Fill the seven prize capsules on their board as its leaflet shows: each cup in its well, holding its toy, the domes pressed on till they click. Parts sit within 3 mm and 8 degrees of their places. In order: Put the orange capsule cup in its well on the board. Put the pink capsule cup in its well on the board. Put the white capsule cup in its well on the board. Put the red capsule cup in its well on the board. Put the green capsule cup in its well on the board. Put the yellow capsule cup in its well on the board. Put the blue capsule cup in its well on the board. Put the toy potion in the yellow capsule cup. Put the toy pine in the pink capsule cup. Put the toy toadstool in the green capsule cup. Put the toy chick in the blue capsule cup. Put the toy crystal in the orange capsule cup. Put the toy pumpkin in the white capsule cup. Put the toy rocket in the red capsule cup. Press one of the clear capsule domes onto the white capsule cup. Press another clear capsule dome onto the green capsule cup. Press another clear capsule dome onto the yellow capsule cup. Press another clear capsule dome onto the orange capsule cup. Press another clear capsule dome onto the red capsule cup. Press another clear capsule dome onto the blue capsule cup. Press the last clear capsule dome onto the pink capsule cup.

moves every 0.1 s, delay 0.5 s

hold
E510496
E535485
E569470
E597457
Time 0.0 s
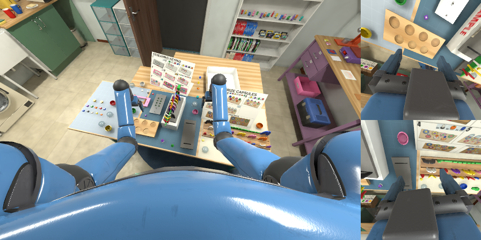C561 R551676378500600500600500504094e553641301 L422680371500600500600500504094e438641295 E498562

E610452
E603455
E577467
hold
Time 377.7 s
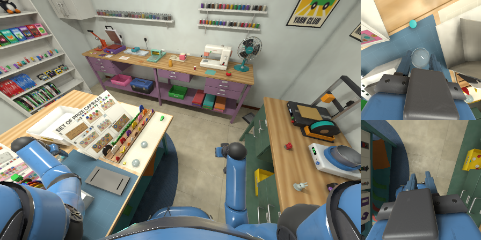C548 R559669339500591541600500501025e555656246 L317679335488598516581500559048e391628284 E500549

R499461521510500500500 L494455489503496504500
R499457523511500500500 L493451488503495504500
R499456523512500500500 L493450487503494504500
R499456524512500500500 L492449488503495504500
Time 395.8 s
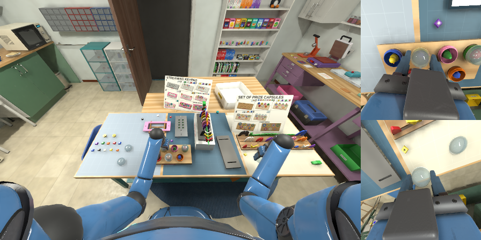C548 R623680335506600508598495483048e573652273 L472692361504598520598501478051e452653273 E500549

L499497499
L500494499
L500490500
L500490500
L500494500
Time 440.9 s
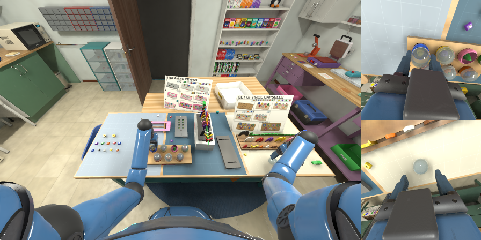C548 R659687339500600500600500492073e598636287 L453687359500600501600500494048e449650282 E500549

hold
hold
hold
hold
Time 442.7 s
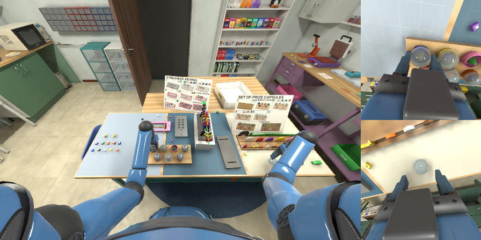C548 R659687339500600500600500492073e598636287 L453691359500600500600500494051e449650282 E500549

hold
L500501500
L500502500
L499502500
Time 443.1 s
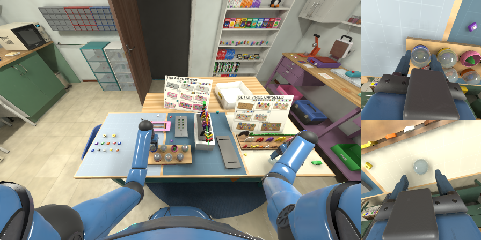C548 R659687339500600500600500492073e598636287 L453690359500600500600500494051e449650282 E500549

L499502500
L500503500
L500503500
hold
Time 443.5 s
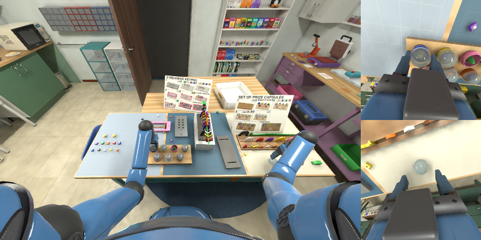C548 R659687339500600500600500492073e598636287 L453690359500600500600500494051e449650282 E500549

L500501500
hold
hold
L500497500
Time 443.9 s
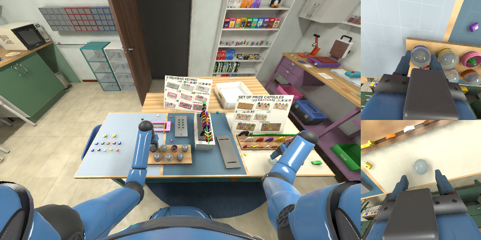C548 R659687339500600500600500492073e598636287 L453691360500600500600500494051e449650282 E500549

L500494500
L500495500
hold
hold
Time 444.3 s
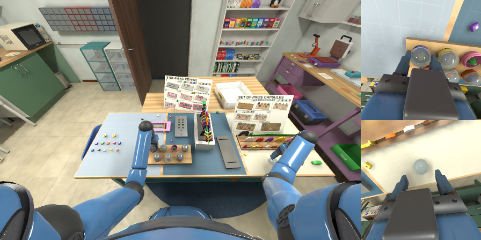C548 R659687339500600500600500492073e598636287 L453691360500600500600500494051e449650282 E500549

hold
L499501500
L499502500
L500502500
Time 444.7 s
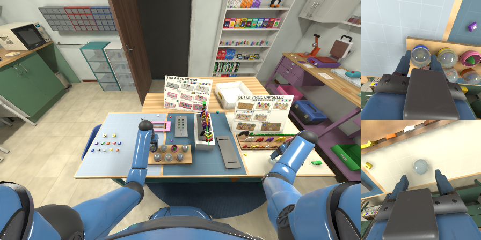C548 R659687339500600500600500492073e598636287 L453690359500600500600500494051e449650282 E500549

L500502500
L500503500
L500503500
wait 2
L500500499
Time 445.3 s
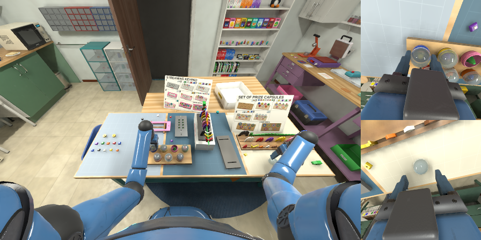C548 R659687339500600500600500492073e598636287 L453690359500600500600500494051e449650282 E500549

hold
hold
L500500500
L500501500500500500510
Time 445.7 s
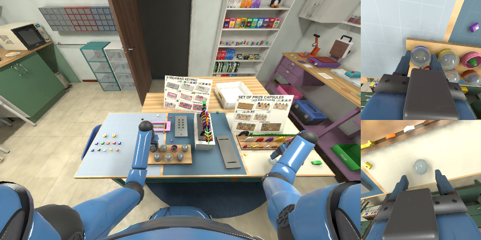C548 R659687339500600500600500492073e598636287 L453691360500600500600500494051e449650282 E500549

L500501500500500500508
hold
hold
hold
hold
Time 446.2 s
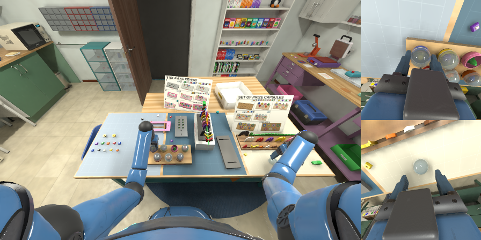C548 R659687339500600500600500492073e598636287 L453692359500600500600500494051e449650281 E500549

L500500500500500500485
hold
hold
hold
L499500500500500500492
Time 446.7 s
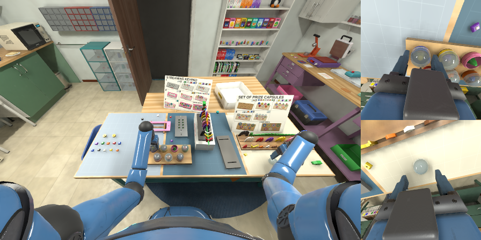C548 R659687339500600500600500492073e598636287 L453692359500600500600500494059e449650281 E500549

L499501500
L500503499
L500505499
L500508499
L500510499
L500511500
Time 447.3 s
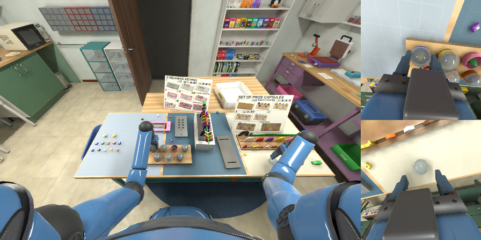C548 R659687339500600500600500492073e598636287 L453692360500600500600500494051e449650282 E500549

hold
hold
L499506499
L499502499
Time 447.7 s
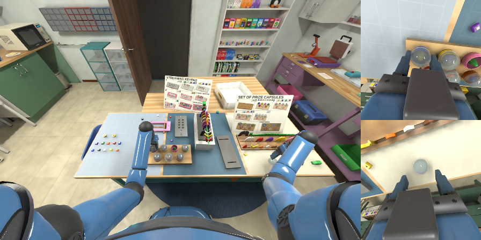C548 R659687339500600500600500492073e598636288 L453692360500600500600500494051e449650282 E500549

L500498499
L500495499
L500491499
L500490500
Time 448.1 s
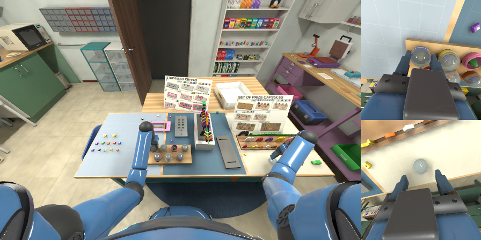C548 R659687339500600500600500492073e598636288 L453693361499600501600501494051e449650283 E500549

L500494500
hold
hold
L500504500
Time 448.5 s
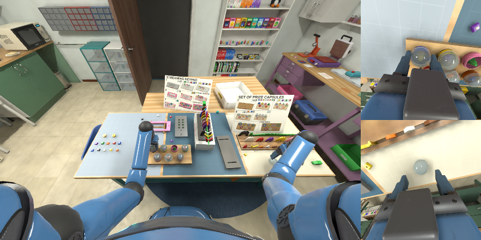C548 R659687339500600500600500492073e598636287 L453691359500600500600500494051e449650281 E500549

L500508499
L500508499
L500506500500500500512
L500504500
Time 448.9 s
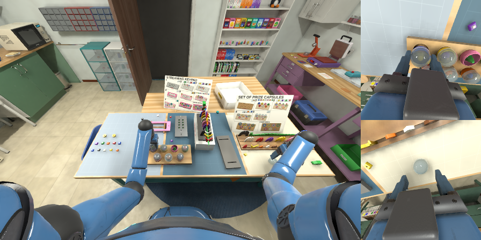C548 R659687339500600500600500492073e598636287 L453689359500600500600500494051e449650282 E500549

hold
hold
hold
hold
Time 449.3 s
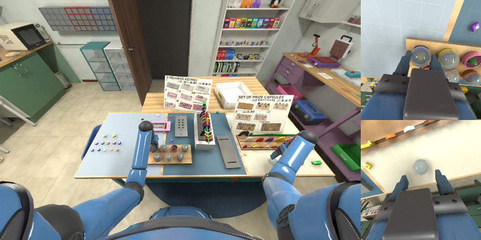C548 R659687339500600500600500492073e598636287 L453692359500600500600500494051e449650281 E500549

L500498499
L500491499
L500484500
L500478501503500500500
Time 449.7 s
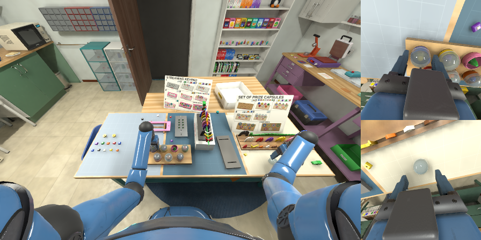C548 R659687339500600500600500492073e598636287 L453693359500600500600500494063e449650281 E500549

L500475501505500500500
L500477501506500500500
L500482502506500499500
L500491501504500499500
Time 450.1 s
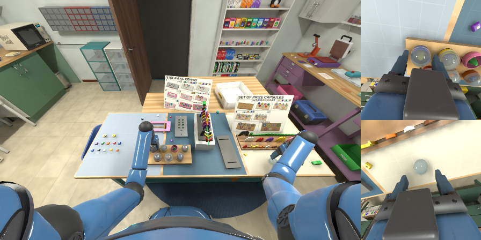C548 R659687339500600500600500492073e598636287 L453691359500600500600500494063e449650281 E500549

hold
L500500500
hold
R500501500500500500495
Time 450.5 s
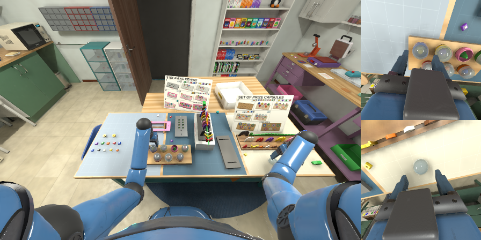C548 R659687339500600500600500492073e598636287 L453681360500600506600501494063e449650281 E500549

R500508500
R500516500500500500493
R500519501
R500518501
R500517500
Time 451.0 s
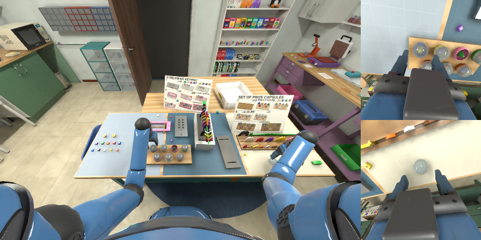C548 R659687339500600500600500492073e598636287 L453679360501600510600500494063e449651280 E500549

R500516500
R500515500
R500513500
R499507499
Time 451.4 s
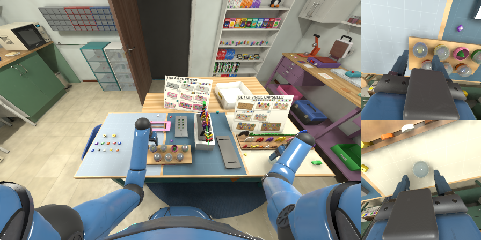C548 R659693339500600500600500492066e598636287 L453679360501600510600500494063e449651280 E500549

R500502499
R500500500
R500499500501500500479
hold
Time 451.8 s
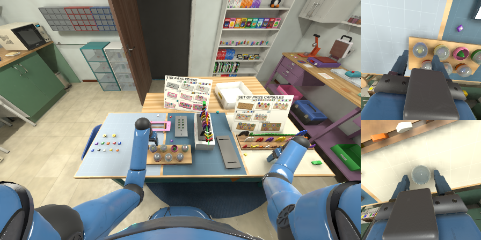C548 R659700339500600500600500492066e599636287 L453679360501600510600500494063e449651280 E500549

hold
hold
hold
hold
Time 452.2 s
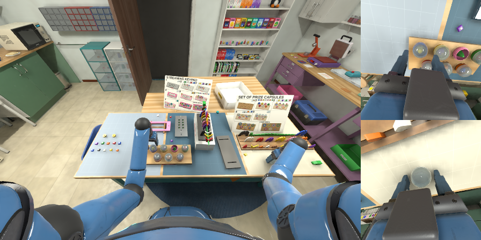C548 R659702339500600500600500492066e598636287 L453679360501600510600500494063e449651280 E500549

R500499500
R500493500500500500496
R500485500
R500477500
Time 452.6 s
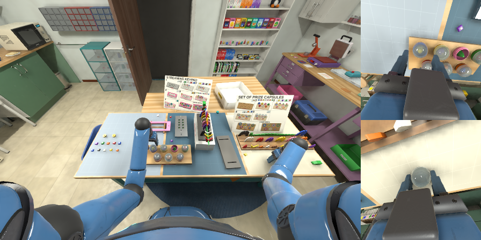C548 R659702339500600501600500492049e598636287 L453679360501600510600500494063e449651280 E500549

R500470500
R500466499
R500467499
R500474500
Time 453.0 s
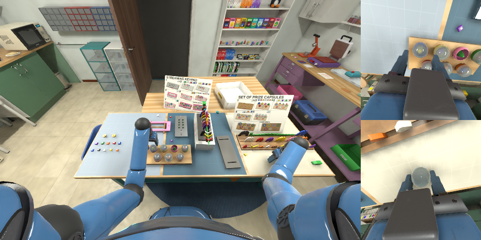C548 R659701339500600501600500492048e598636287 L453679360501600510600500494063e449651280 E500549

R500482500
R500491500
hold
hold
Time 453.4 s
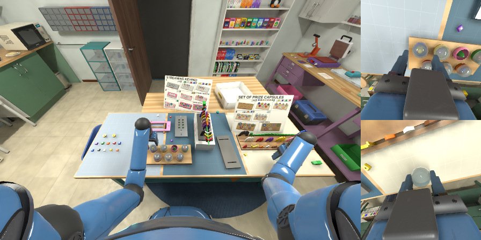C548 R659687339500600501600500492048e598636287 L453679360501600510600500494063e449651280 E500549

R488495500500500499500 L496496493504500500500
R475489500502500498500 L492492484508499500500
R467485499504499496500 L487488475511498499500
R463483499506499494500 L484485468512498499500
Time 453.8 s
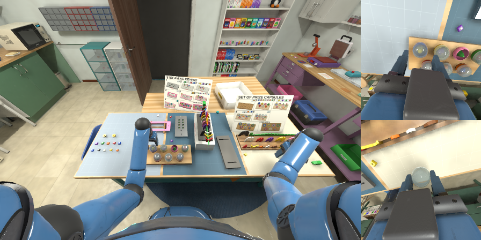C548 R659680339500600501600500492048e599635287 L453679360501600510600500494063e449651280 E500549

R459481500509498492500 L483485466513498500500
R456480501510497491500 L485486469513497500500
R454479501511497492500 L488488476510497500500
R453479502511497493500 L492492484507498500500
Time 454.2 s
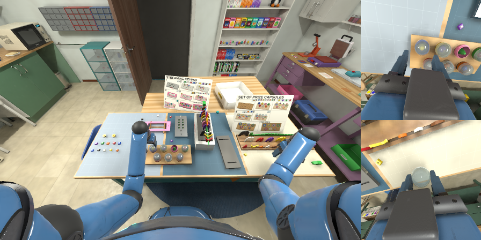C549 R652677339502600503600498492048e595638286 L451677355501598518600500495063e448653274 E500549

R453479502510496495500 L496497493
R453479502509495496500
R452479502509494496500 L500500500
R451479502509493497500
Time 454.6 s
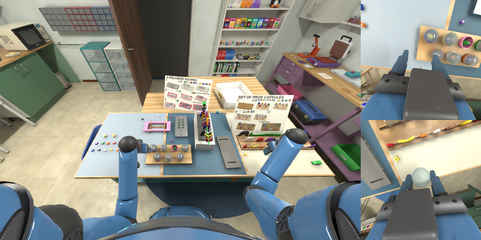C548 R634669340515598517599486494048e581648278 L444670342500593536600500499063e447656254 E500549

R452479501509493498500
R452478502510492499500
R452478506510491500500
R452478512509490500500
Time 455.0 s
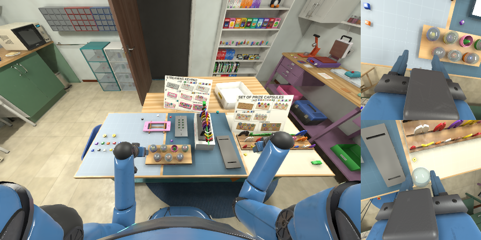C548 R613659340521592532598478498048e568653269 L442669339500591541600500500063e447656247 E500549

R454479520508490501500
R455479526508489502500
R455480527509489502500
R454480526510489502500
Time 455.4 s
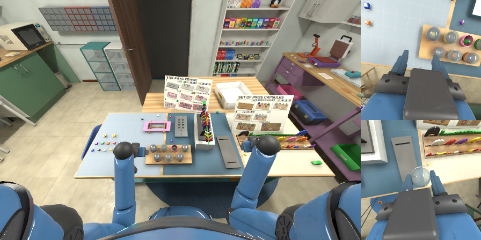C548 R592649340520586547597475505048e560655261 L443669339500591540600500500063e447656247 E500549

R452480522510489503500
R450480518509489504500
R448480515509489504500
R448482512508489504500
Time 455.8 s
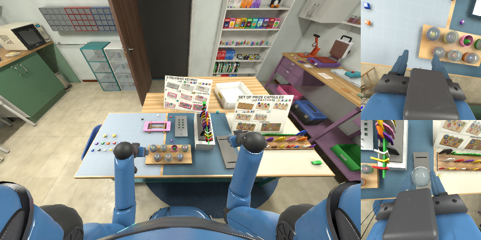C548 R571640349511579560595474517048e557655263 L443669339500591540600500500063e447656247 E500549

R447483507507489505500
R446485501505489505500
R446491493501489504500
R449499486497489503500
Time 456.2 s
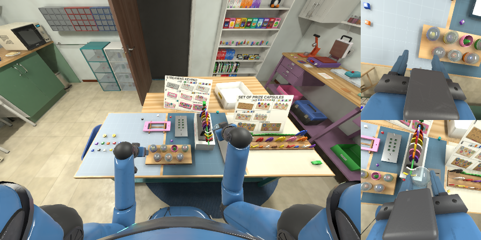C548 R550632357498570571593475528048e555654268 L443669339500591540600500500063e447656247 E500549

R459513476492491502500
R470525471486493500500
R479534478483496497500
R484540491482498496500
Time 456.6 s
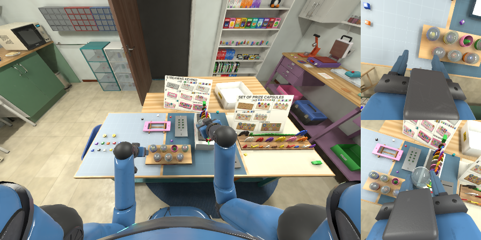C548 R530626359484564575589477539048e550654271 L443669339500591540600500500063e447656247 E500549

R483543504482500495500
R481545512483501495500
R480546514483502495500
R481545514483503494500
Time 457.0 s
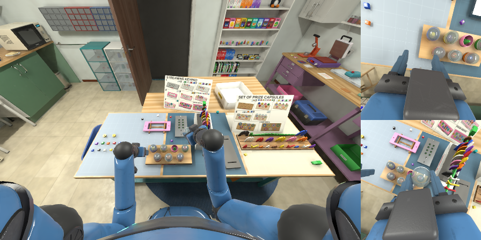C548 R511632349473573562584486553048e547654270 L443669339500591540600500500063e447656247 E500549

R482542514483503493500
R483540513484502493500
R484538512484502493500
R486534511485502493500
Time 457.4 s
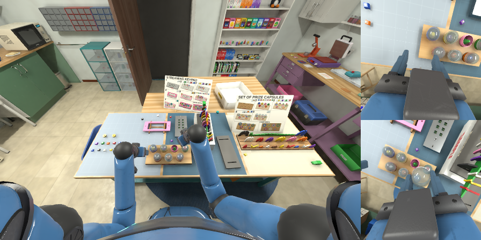C548 R503652351479589540583494555048e543652273 L443669339500591540600500500063e447656247 E500549

R488527508488502493500
R491519506492502495500
R496510503496501498500
hold
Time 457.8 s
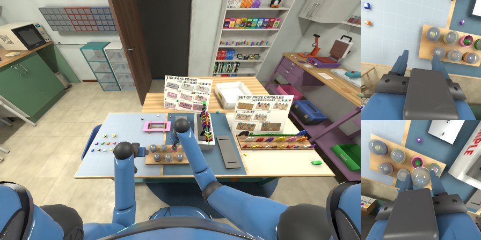C548 R496668356489598519585499553048e537648283 L443669339500591540600500500063e447656247 E500549

R501499500500500500500
R500499500
hold
hold
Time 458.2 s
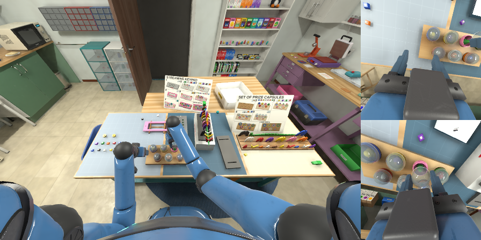C548 R491681359500600501586500550048e530642292 L443669339500592540600500500063e448656246 E500549

hold
hold
hold
hold
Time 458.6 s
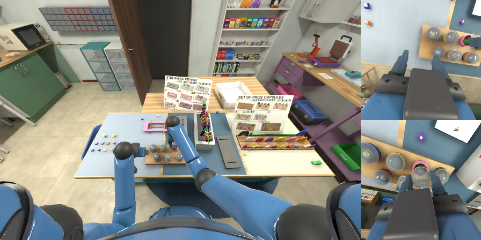C548 R491682360500600500586500550048e530641293 L442669339500591540600500500063e447656247 E500549

R499509500
R499518499
R500519499
R500514499501500501500
R500508499
hold
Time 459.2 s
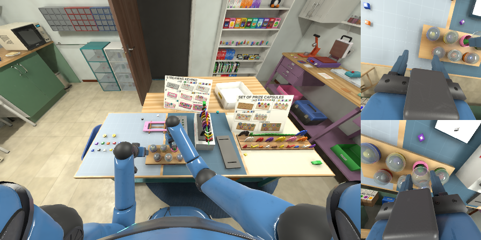C548 R491682360500600500586500550048e530641293 L443669339500591540600500500063e447656247 E500549

hold
hold
R500500500
R501501500
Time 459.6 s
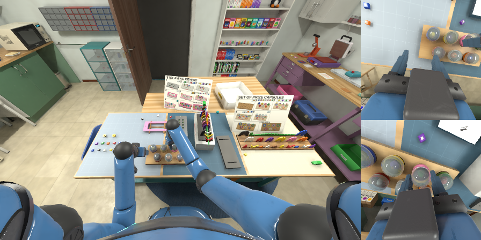C548 R490688360500600500586500550048e530642292 L443669339500591540600500500063e447656247 E500549

R501503500
R500503500
R500503500
R500502500
hold
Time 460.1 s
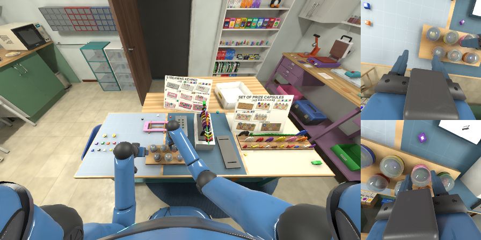C548 R490690360500600500586500550050e531642291 L443669339500591540600500500063e447656247 E500549

hold
R500502499
R500505499
R500506500
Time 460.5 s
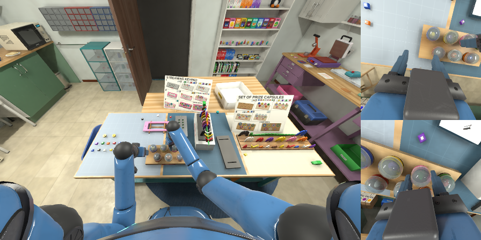C548 R490691360500600500586500550051e531643291 L443669339500591540600500500063e447656247 E500549

R500507500
R500509500
R500511500
hold
hold
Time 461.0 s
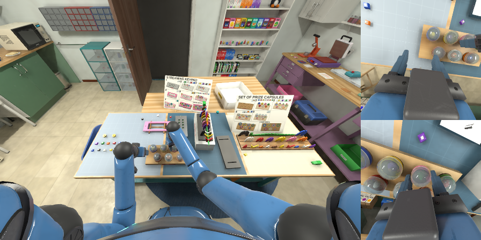C548 R490692360500600500586500550051e531643291 L443669339500591540600500500063e447656247 E500549

R501505499
R501501499
R501497499
R500493499
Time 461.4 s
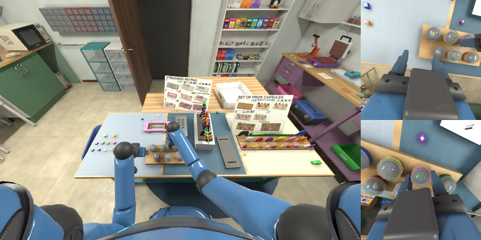C548 R490693361499600501586500550051e531643292 L442669339500591541600500500063e447656247 E500549

R500490500
R500490500
R500494500
hold
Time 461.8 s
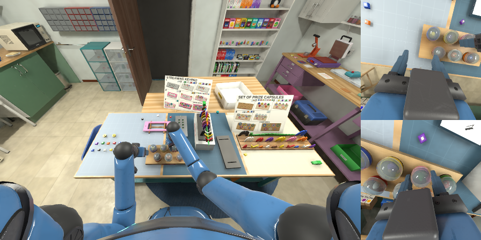C548 R490693360499600501586500550050e531643291 L443669339500591540600500500063e447656247 E500549

hold
R500504500
R500508500
R500508500
